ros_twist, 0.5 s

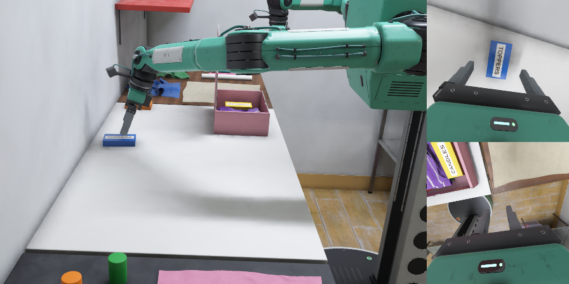R 324 -433 192, 0 0 -100, -1 -100 0, 36. L 804 6 63, 34 3 -94, 10 -99 0, 103. Base. Camera 551 1363 570, -1 -93 -38, -100 -1 4

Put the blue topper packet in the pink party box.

right_twist: {linear: {x: 0.000, y: 0.000, z: 0.000}, angular: {x: 0.00, y: 0.00, z: 0.00}}
right_gripper: {position: 0.036}
left_twist: {linear: {x: 0.011, y: 0.000, z: -0.021}, angular: {x: 0.02, y: 0.00, z: 0.00}}
left_gripper: {position: 0.074}
cmd_vel: {linear: {x: 0.000, y: 0.000}, angular: {z: 0.000}}
